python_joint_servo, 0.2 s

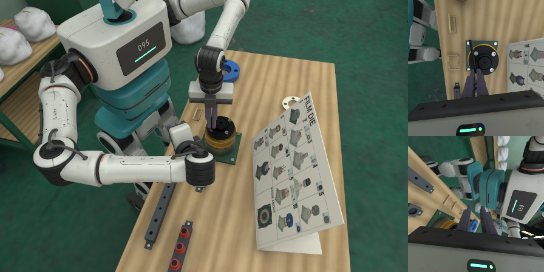R joints 94 38 -94 74 -30 111 -14, 368 -150 233, -75 43 -50, -44 25 86, 26. L joints 116 10 -108 94 -65 77 17, 414 -5 162, 0 1 -100, 87 50 1, 5. Torso joints 386. Base. Camera 734 -472 824, -37 49 -79, 82 58 -3
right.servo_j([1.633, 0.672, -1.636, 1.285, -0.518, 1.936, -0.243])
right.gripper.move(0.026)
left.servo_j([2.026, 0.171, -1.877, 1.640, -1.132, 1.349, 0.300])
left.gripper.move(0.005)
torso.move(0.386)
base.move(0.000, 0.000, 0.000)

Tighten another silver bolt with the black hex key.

right.servo_j([1.633, 0.671, -1.636, 1.284, -0.518, 1.937, -0.244])
left.servo_j([1.977, 0.190, -1.822, 1.645, -1.179, 1.384, -0.194])
left.gripper.move(0.000)
